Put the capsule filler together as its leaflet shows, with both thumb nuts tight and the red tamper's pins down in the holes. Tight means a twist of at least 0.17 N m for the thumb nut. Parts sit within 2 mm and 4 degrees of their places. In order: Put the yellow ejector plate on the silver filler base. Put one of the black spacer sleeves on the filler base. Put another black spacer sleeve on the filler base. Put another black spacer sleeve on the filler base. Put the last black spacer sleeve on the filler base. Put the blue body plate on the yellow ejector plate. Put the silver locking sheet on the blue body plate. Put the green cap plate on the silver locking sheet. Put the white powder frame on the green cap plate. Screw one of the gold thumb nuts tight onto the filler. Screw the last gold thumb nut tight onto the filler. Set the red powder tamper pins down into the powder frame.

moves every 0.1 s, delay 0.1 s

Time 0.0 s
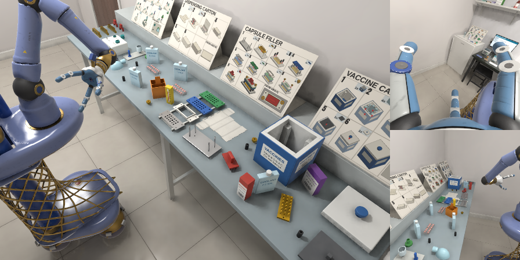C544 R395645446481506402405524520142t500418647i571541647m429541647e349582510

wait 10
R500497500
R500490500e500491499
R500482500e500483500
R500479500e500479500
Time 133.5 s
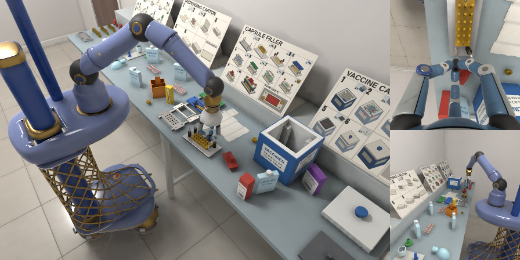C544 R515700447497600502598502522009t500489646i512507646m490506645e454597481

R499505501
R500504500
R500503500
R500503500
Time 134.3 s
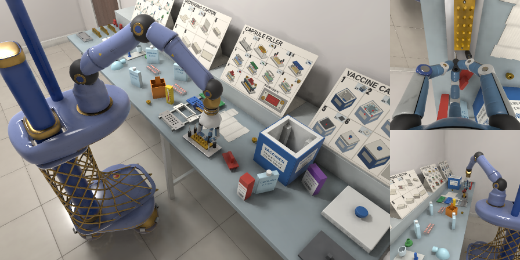C544 R515704448497600502598502522009t500489646i512507646m490506646e455598481

hold
R500506500t501512493
R500512500
R500518500
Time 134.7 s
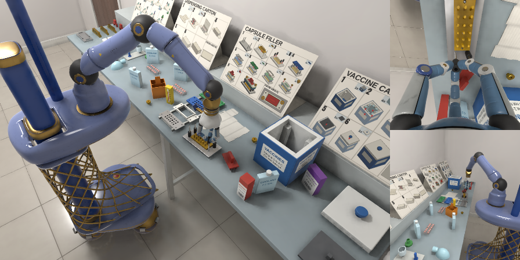C544 R514706448497600502598502522009t500489645i512507646m490506646e456599481

R500521500
R500522500t501512494i481490488
R500519500
R500512500
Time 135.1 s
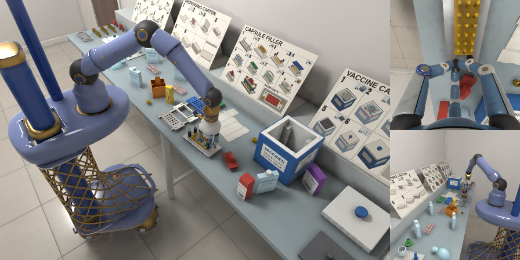C544 R514715448497600502598502522009t500489645i512507646m490506646e459604480

R500506500
hold
R500501500
hold
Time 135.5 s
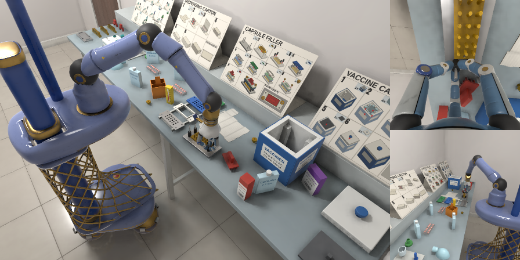C544 R514718448497600502598502522009t500489646i512507646m490506646e460605480

hold
Rt501509495i485492491m513495493
Rt500503499i495497498m505498498
Rt500499500i501500500m499500500
Rt500499500i501501500m499501500
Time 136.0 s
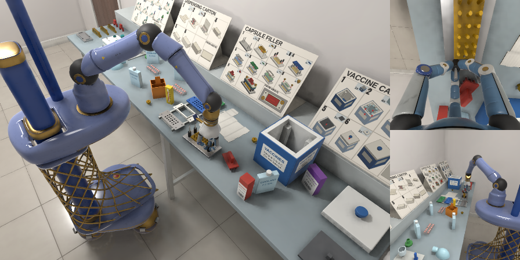C544 R514718448497600502598502522011t500488646i513508646m488507646e460605480

Rt500498500i501501500m499501500
Rt500498499i501501499m499501499
Rt500498499i502501499m498501499
hold
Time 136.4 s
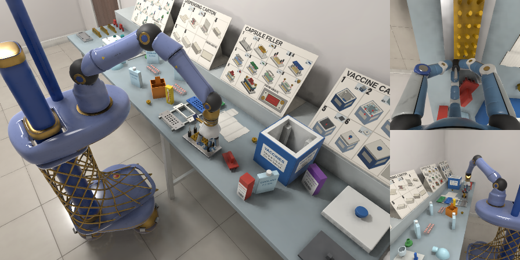C544 R514718448497600502598502522015t500485645i515509646m487508645e460605480

Rt500498500i501500500m498501500
Rt500498501i500500501m498501501
Rt500497501i500500501
Rt500498501
hold
R500497500t500496500i503502500m497502500
R500485500t500491500i508504500m492505500
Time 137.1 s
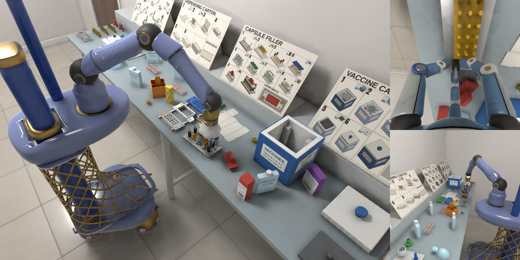C544 R514718448497600502598502522020t500482646i516509646m484509646e459605480

R499471501t500486500i512507500m487507500
R500458504500499498500t500483500i515509500m485509500
R502453510499498496500t500483500i516509500m484509500
R506463524498496491500t500488500e479472520
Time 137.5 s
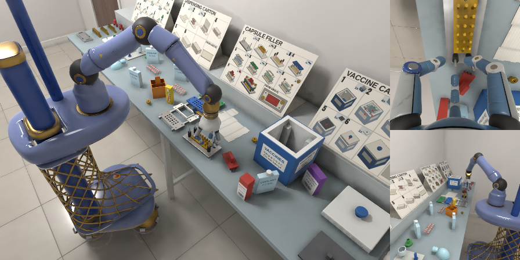C544 R515703449500600502597500523052t500465646i529517646m471517646e453594482

R511478538497495486500m493504500
R512488542497495483500
R510493540498495482500
R508495539498495482500
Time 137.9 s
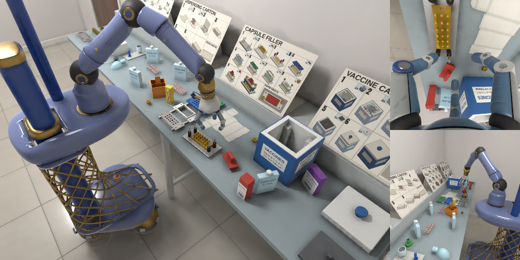C544 R520694464522598498593480530071t500456646i538522646m462522646e443584491

R506497541499494482500
R504498546500493484500
R501498550500492487500
R497500554501491494500
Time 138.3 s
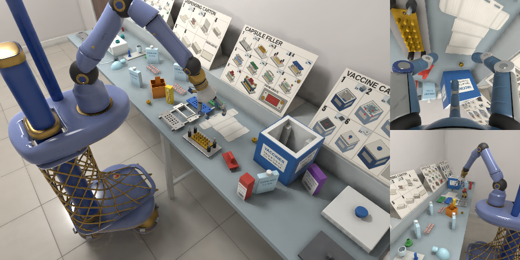C544 R523693483545589500582458539072t500456646i538522646m462522646e436578493

R494501554501491501500
R491503551501491509500
R488505548500492515500
R486506543498493517500
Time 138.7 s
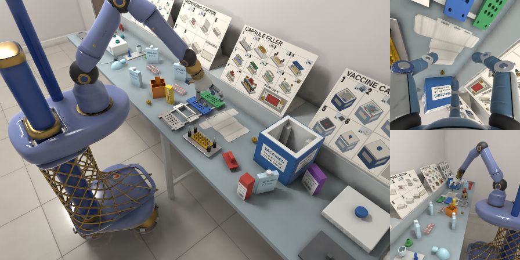C544 R519694507540592507578462549072t500456646i538522646m462522646e435580505

R485509538497494518500
R485514536496495518500
R485520535496495517500
R487527529496495515500
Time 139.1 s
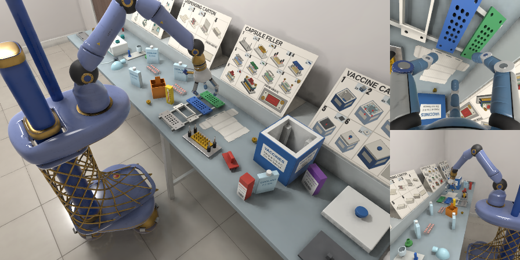C544 R512699523514599504581486558072t500456646i538522646m462522646e439588517

R491531521497496511500e516528521
R495530511498498506500e512522514
R498524505e509515506
R500514501500499500500
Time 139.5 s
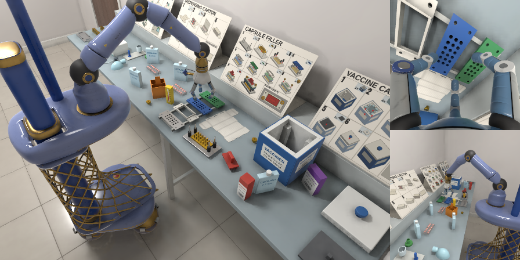C544 R507712531500600500579500562072t500456646i538522646m462522646e444597524

hold
R500501499
hold
hold
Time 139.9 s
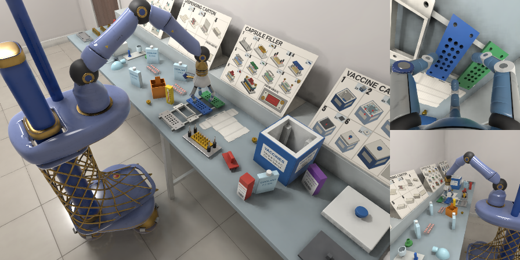C544 R507714531500600500578500562072t500456646i538522646m462522646e445598524

hold
Rt500490500m501500500
hold
Rt500490500
Rt500492500
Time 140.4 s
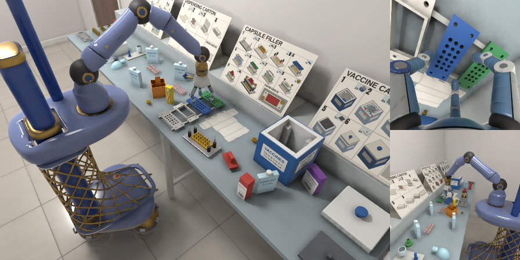C544 R507714531500600500578500562078t500447646i538522646m463522646e445598524

Rt500493500
Rt500495500
Rt500496500
hold
hold
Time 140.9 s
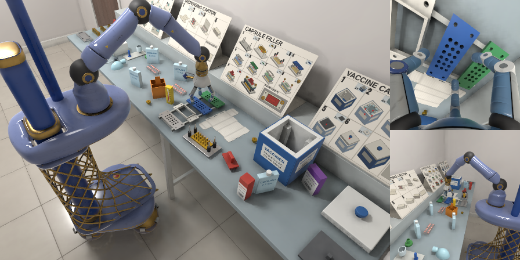C544 R507714531500600500578500562083t500439647i538522646m463522646e445598524

R500506500
R501512499500501500500
R502516499
R501517500
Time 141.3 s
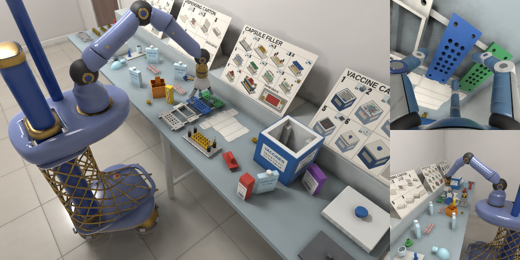C544 R508719531500600500579500561083t500438647i538522646m463522646e447601524

R500513501
R500507500
R500503499
hold
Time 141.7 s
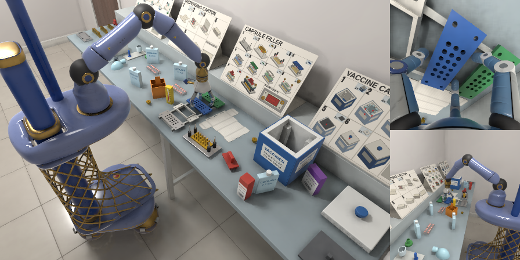C544 R508723531500600500579500562083t500438647i538522646m463522646e448603524

hold
Rt500512500i495497500m504497500
hold
Rt500512500m504497500
Rt500511499i495497500m504497500
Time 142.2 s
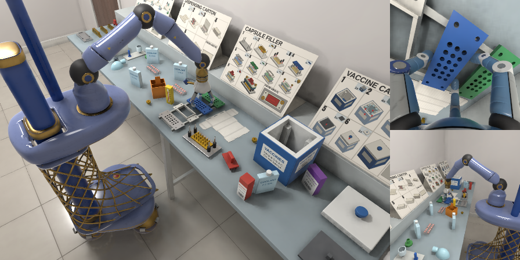C544 R508723531500600500579500561071t500448647i534520646m466520646e448603524

Rt500512499m504498501
Rt500512499
Rt500512498i496495500m503496500
Rt500513498i497493500m504493499
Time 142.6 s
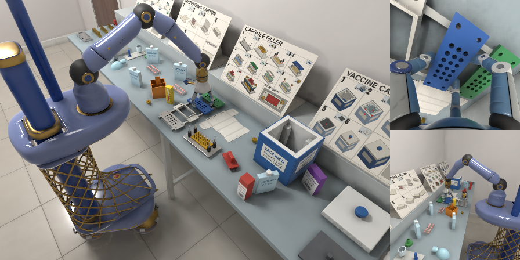C544 R508723531500600500579500561069t500452647i533522647m467522648e448603524

Ri497491499m504491498
Ri496491498
hold
hold
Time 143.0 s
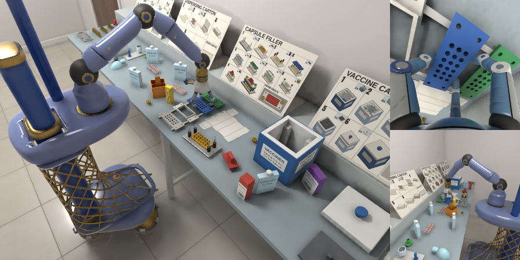C544 R508723531500600500579500561068t500452646i533521647m467521647e448603524

R499486500501500500500
R499471499501500499500
R499458494502499493500
R500453490504499488500
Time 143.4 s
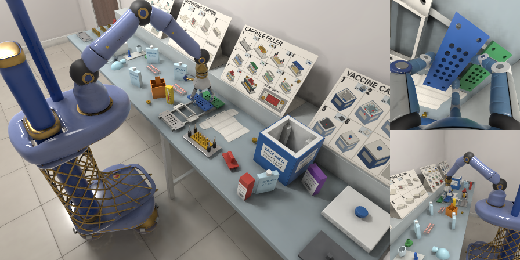C544 R508712530505600502578495562068t500452646i533521647m467521647e443594521

R500454482504499485500
R502458474503498484500
R504467464502498486500
R506476455499499491500
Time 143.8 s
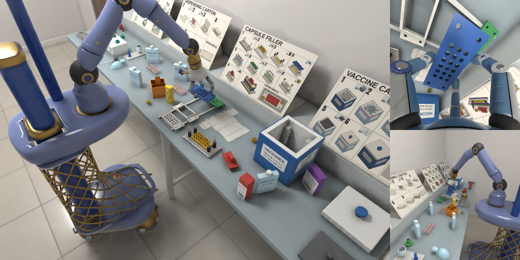C544 R510694519527596508573474563068t500452646i533521647m467521647e431578509

R509486449496499500500
R510494448495499509500e514506489
R511500448495499514500e525515491
R510503449496498516500e531521488
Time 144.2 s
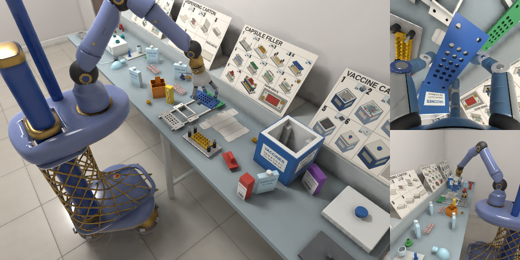C544 R514690497519598503574484566068t500452646i533521647m467521647e436580502

R509508454498499515500
R507512462499499511500
R504517477
R502519490500500502500
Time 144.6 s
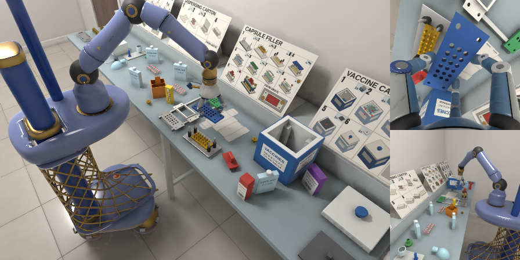C544 R517696480502600502574497567068t500452646i533521647m467521647e447589496

R501512498
R500505500
hold
hold
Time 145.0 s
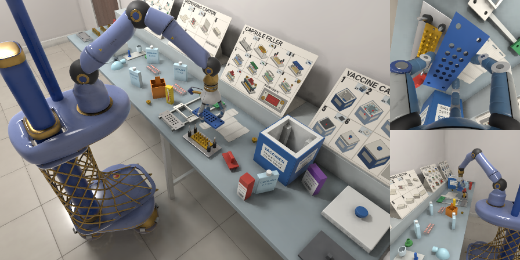C544 R517699480501600502574498567068t500452646i533521647m467521647e449591496

hold
R493503485
R487507471499500499500
R486507470
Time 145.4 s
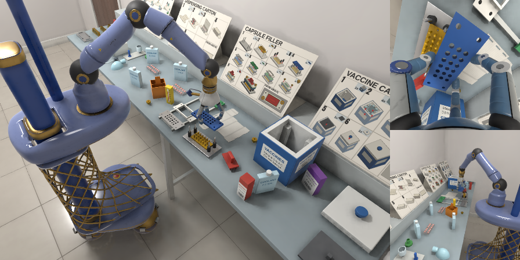C544 R514701474502600501574498567068t500452646i533521647m467521647e449590493

R488505476
R491504482
R494503488
R497503494
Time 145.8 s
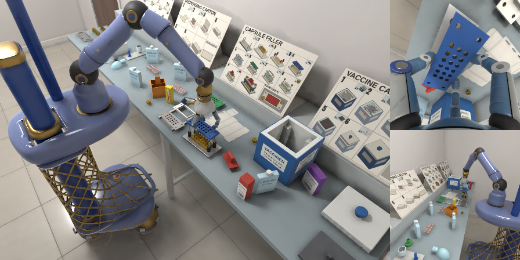C544 R510703465502600501574498567068t500452646i533521647m467521647e448589489

R499502499
R500502500
hold
hold
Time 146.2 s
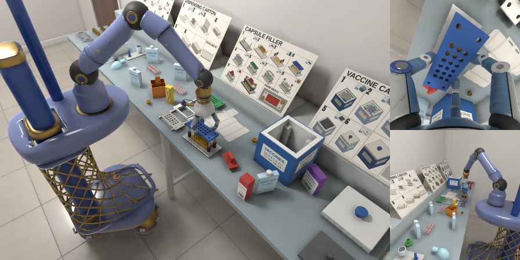C544 R510704465502600501574498567068t500452646i533521647m467521647e449589489

R500500500
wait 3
R499500500
R500501500
R500502500
R500503500
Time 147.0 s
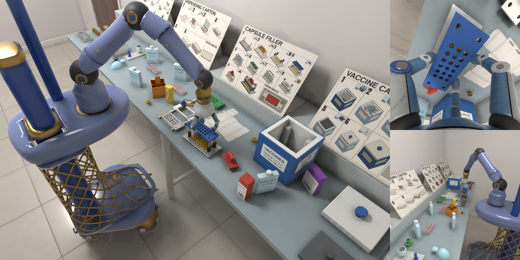C544 R510705465502600501574498567068t500452646i533521647m467521647e449590489

R500503500
R500506500
R500511500
R500516500
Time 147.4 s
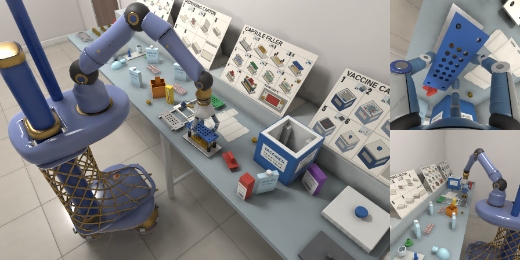C544 R510707465502600501574498567068t500452646i533521647m467521647e450591488

R500519500
R500514500
R500507500
hold
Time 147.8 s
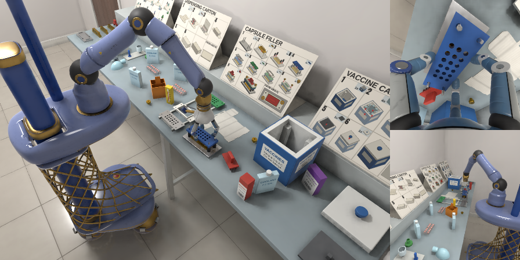C544 R509714465502600501574498567068t500452646i533521647m467521647e453595488

hold
hold
Rt500490500i505503500m495503500
Ri506503500m494503500
Rt500490499i506504500m494503500
